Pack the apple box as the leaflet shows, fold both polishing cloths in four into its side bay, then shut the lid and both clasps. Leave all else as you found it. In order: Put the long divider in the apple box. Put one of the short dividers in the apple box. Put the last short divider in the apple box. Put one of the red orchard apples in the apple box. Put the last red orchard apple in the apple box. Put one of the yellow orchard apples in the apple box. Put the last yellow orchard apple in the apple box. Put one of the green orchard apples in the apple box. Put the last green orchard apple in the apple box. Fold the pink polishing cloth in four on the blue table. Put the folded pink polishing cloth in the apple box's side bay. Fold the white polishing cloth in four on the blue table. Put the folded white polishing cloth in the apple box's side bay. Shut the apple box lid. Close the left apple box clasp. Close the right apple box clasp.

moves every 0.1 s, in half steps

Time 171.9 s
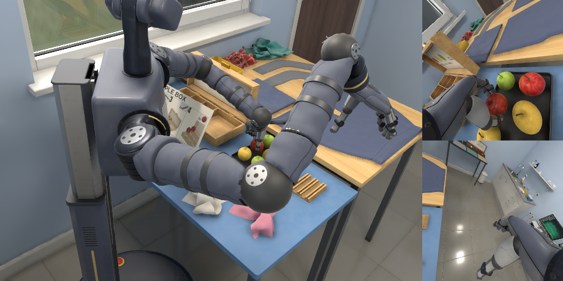C537 R596629448500600500600500509096t515488623i521606624m504606625r487607622l472604602e534622388 L566748589500600500495500400048t515486624i524423626m506423625r490459556l478458551e505680612

L498464501t501488499r499498499
L494458502e496478514
L491454503e493474517
L489448504
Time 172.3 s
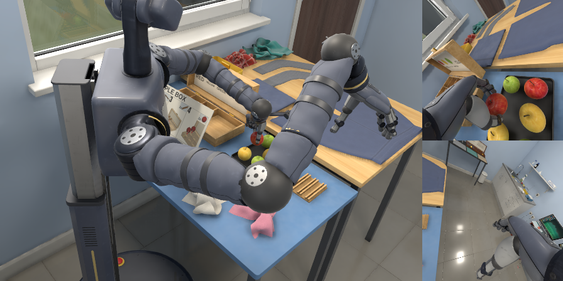C537 R596629448500600500600500509096t515488623i521606624m504606625r487607622l472604602e534622388 L565741590500600500494500400048t515486624i524423626m506423625r490457556l478458551e504676615

L489450504
L492468501
hold
L500500500
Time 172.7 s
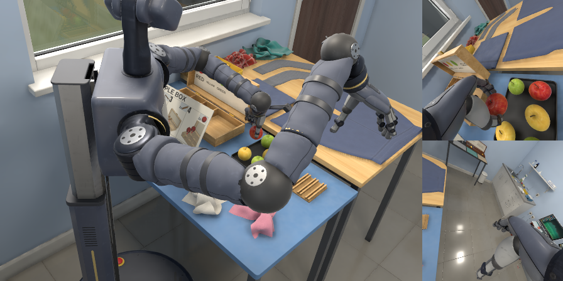C537 R596629448500600500600500509096t515488623i521606624m504606625r487607622l472604602e534622388 L563734590500600500495500400048t515486624i524423626m506423625r490457556l478458551e503673617

hold
hold
hold
L467490515
L437482532
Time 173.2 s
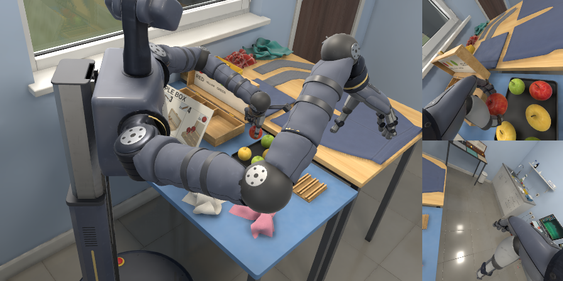C537 R597629448500600500600500509096t515488623i521606624m504606625r487607622l472604602e534622388 L561733591500600500494500400048t515486624i524423626m506424625r490457556l478458551e501672618

L424480539
L425482541
L428486544
L431490547
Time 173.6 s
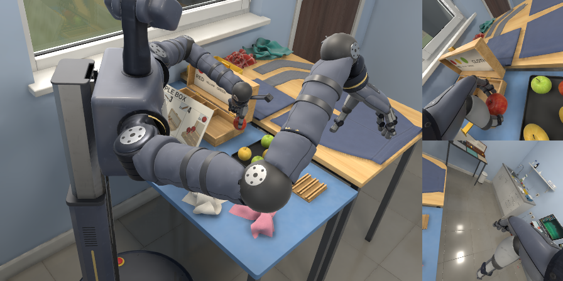C537 R596629448500600500600500509096t515488623i521606624m504606625r487607622l472604602e534622388 L545729600500600500494500400048t515486624i524423626m506424625r490457556l478458551e485666627

L435494552
L438496559
L439498561
L438500559
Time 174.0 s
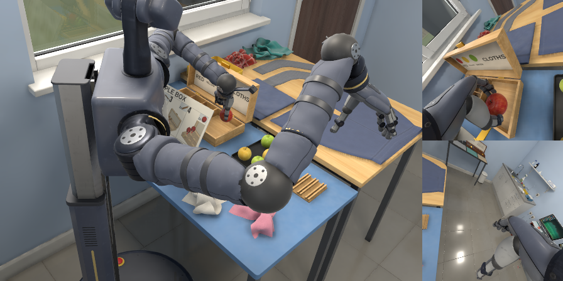C537 R596629448500600500600500509096t515488623i521606624m504606625r487607622l472604602e534622388 L532729612500600500495500400048t515486624i524423626m506424625r490457556l478458551e468655631

L440500559
L440498559
L440498559
L438500559
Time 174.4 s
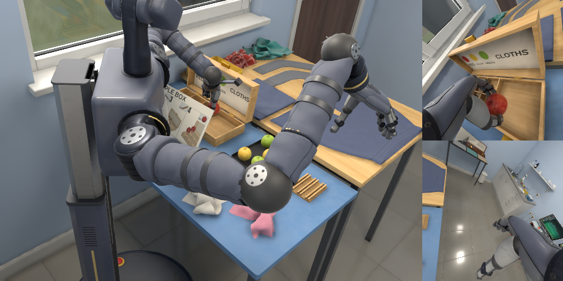C537 R596629448500600500600500509096t515488623i521606624m504606625r487607622l472604602e534622388 L518729625500600500495500400048t515486624i524423626m506424625r490457556l478458551e453643632

L439498561e438448485
L438498559e439452483
L440498559
L438500559
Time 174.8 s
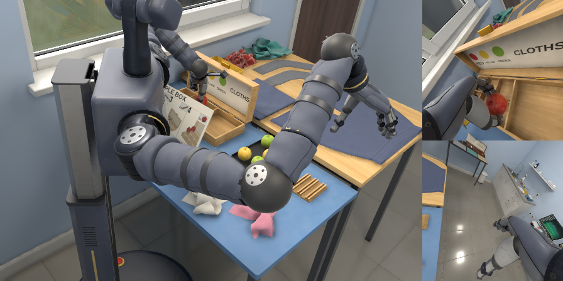C537 R596629448500600500600500509096t515488623i521606624m504606625r487607622l472604602e534622388 L505729638500600500494500400048t515486624i524423626m506424625r490457556l478458551e441632628

L438500559
L440498561
L440498561
L442500560
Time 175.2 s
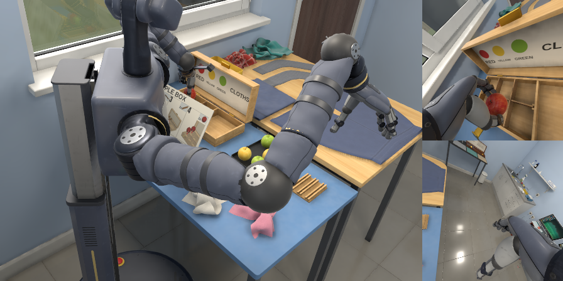C537 R596629448500600500600500509096t515488623i521606624m504606625r487607622l472604602e534622388 L492729651500600500495500400048t515486624i524423626m506424625r490457556l478458551e434624624

L456502557t502487499i499507499
L471506557
L485510556500500500500
L499514553
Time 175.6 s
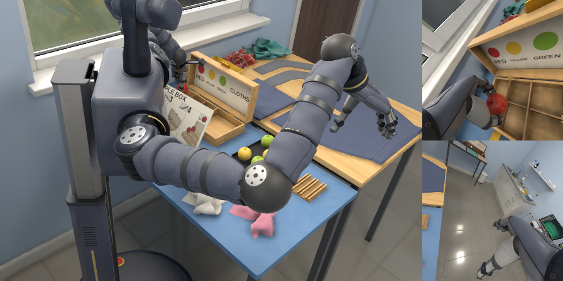C537 R596629448500600500600500509096t515488623i521606624m504606625r487607622l472604602e534622388 L485730664500600500494500400048t516486625i523423626m506424625r490457556l478458551e433622623

L506516553
L506516553
L505514551
L504516547
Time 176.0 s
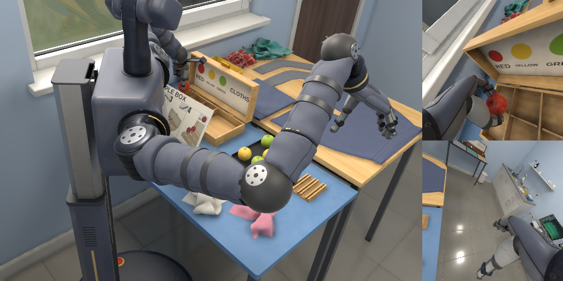C537 R596629448500600500600500509096t515488623i521606624m504606625r487607622l472604602e534622388 L486734675500600500494499400048t516486625i523423626m506424625r490457556l478458551e437626625

L502520537
L502526525
L503530514
L500532506
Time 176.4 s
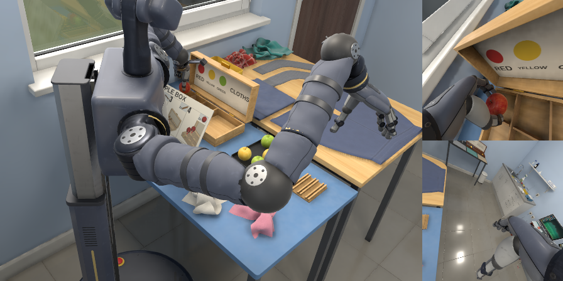C537 R596629448500600500600500509096t515488623i521606624m504606625r487607622l472604602e534622388 L487740681500600500494500400048t516486625i523423626m506424625r490457556l478458551e441631628

L499534503t500487499
L501532502
L501520502
hold
